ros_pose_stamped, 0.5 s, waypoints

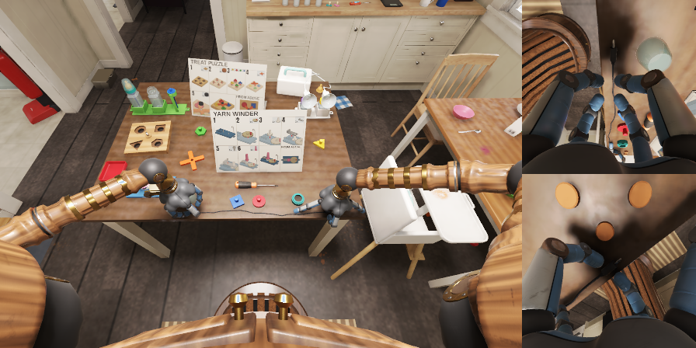R 501 -297 4, 0 0 -100, -100 0 0, 30, tips 0 -25 163, 146 0 157, 0 25 163, -143 0 160. L 489 285 76, 0 -17 -99, 70 70 -12, 32, tips 0 26 179, 25 0 179, 0 -26 179, -26 0 179. Base. Head 0 57. Camera 106 0 938, 54 0 -84, 0 -100 0
right_pose: {position: {x: 0.5012, y: -0.2968, z: 0.0039}, orientation: {x: 0.707, y: -0.708, z: 0.001, w: 0.002}}
right_gripper: {position: 0.0302}
right_thumb: {thumb_x: 0.0000, thumb_y: -0.0250, thumb_z: 0.1632}
right_index: {index_x: 0.1459, index_y: 0.0000, index_z: 0.1574}
right_middle: {middle_x: 0.0000, middle_y: 0.0249, middle_z: 0.1632}
right_ring: {ring_x: -0.1435, ring_y: 0.0000, ring_z: 0.1599}
left_pose: {position: {x: 0.4889, y: 0.2854, z: 0.0761}, orientation: {x: 0.380, y: 0.921, z: -0.079, w: 0.033}}
left_gripper: {position: 0.0322}
left_thumb: {thumb_x: 0.0000, thumb_y: 0.0261, thumb_z: 0.1793}
left_index: {index_x: 0.0254, index_y: 0.0003, index_z: 0.1790}
left_middle: {middle_x: -0.0001, middle_y: -0.0257, middle_z: 0.1791}
left_ring: {ring_x: -0.0255, ring_y: 0.0000, ring_z: 0.1788}
base: {forward: 0.0000, left: 0.0000, turn_left: 0.000}
head: {pan: 0.001, tilt: 0.999}

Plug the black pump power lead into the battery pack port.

right_pose: {position: {x: 0.5012, y: -0.2966, z: 0.0047}, orientation: {x: 0.707, y: -0.708, z: 0.001, w: 0.002}}
right_gripper: {position: 0.0176}
right_thumb: {thumb_x: 0.0000, thumb_y: -0.0187, thumb_z: 0.1632}
right_index: {index_x: 0.1460, index_y: 0.0000, index_z: 0.1573}
right_middle: {middle_x: 0.0000, middle_y: 0.0179, middle_z: 0.1635}
right_ring: {ring_x: -0.1461, ring_y: 0.0000, ring_z: 0.1574}
left_pose: {position: {x: 0.4889, y: 0.2853, z: 0.0762}, orientation: {x: 0.380, y: 0.921, z: -0.079, w: 0.033}}
left_gripper: {position: 0.0324}
left_thumb: {thumb_x: 0.0000, thumb_y: 0.0264, thumb_z: 0.1790}
left_index: {index_x: 0.0255, index_y: 0.0003, index_z: 0.1790}
left_middle: {middle_x: -0.0001, middle_y: -0.0259, middle_z: 0.1791}
left_ring: {ring_x: -0.0257, ring_y: -0.0001, ring_z: 0.1788}
head: {pan: -0.002, tilt: 0.999}
